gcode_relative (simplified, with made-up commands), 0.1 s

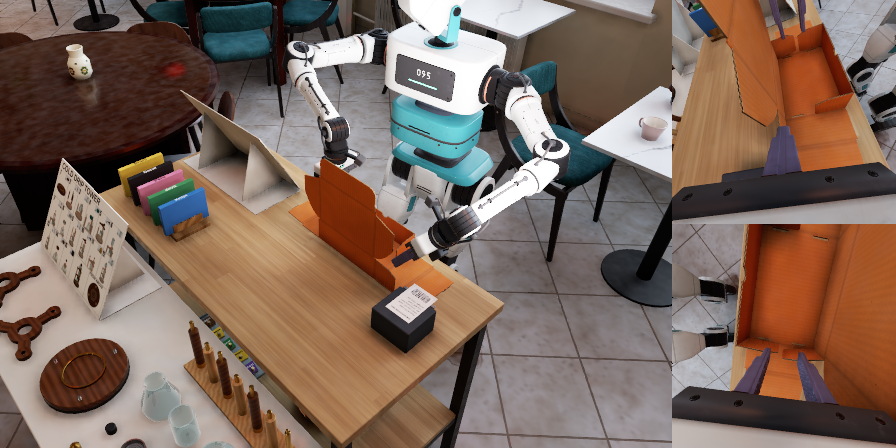R 478 -54 883, 1 1 -100, 99 -10 1, 49. L 574 242 905, 6 -59 -80, -98 13 -17, 0. Base. Camera 1512 819 1943, -59 -49 -64, -65 76 1

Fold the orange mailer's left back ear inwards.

T1 G91 G1 X0.0 Y0.0 Z0.0 A0.0 B0.0 C0.0 S50.4
T2 G91 G1 X12.6 Y-4.4 Z-7.7
